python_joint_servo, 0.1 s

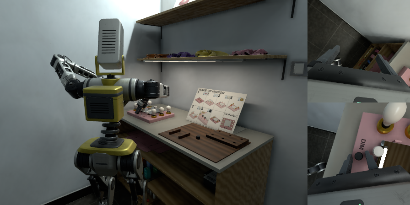R joints 79 11 -92 47 -73 55 -45, 612 -4 54, 16 50 -85, 96 -29 0, 38. L joints 138 44 -144 122 -85 74 -47, 392 286 169, 12 32 -94, 94 -34 0, 110. Torso joints 388. Base. Camera -902 -377 493, 96 14 -22, 15 -99 -1
right.servo_j([1.380, 0.193, -1.606, 0.818, -1.274, 0.967, -0.789])
right.gripper.move(0.038)
left.servo_j([2.410, 0.777, -2.506, 2.131, -1.479, 1.299, -0.829])
left.gripper.move(0.110)
torso.move(0.388)
base.move(0.000, 0.000, 0.000)

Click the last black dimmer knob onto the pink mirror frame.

right.servo_j([1.398, 0.209, -1.606, 0.847, -1.275, 0.978, -0.769])
